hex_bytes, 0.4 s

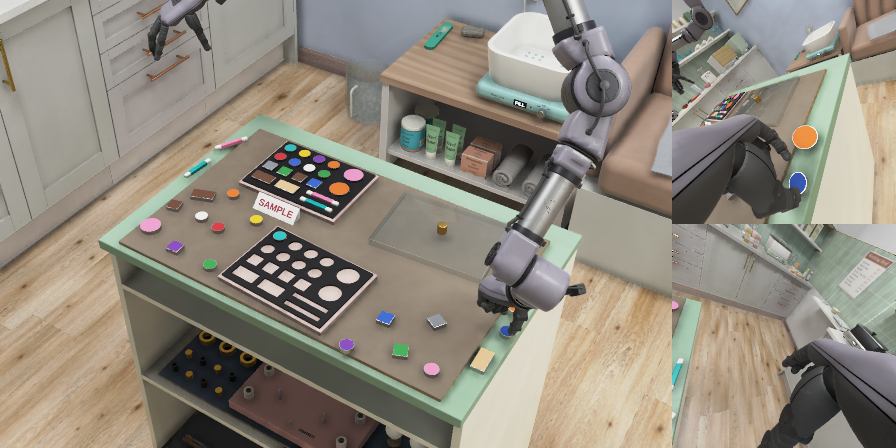R -353 1012 1795, 0 100 0, -96 0 -29, 96, tips 15 -12 123, 26 105 124, 5 106 125, -16 106 122, -40 102 103. L 320 1187 1114, 0 100 0, 29 0 -96, 21, tips 15 -21 124, 23 -71 125, 5 -44 74, -11 -40 66, -27 -38 60. Base. Camera 1222, 0 65 76, 100 0 0

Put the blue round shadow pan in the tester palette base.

8008008008008008000008008008008008008008008008008008008008008008007E98427FF800800800C7C800800800800800800800800800800800800800800800800800800
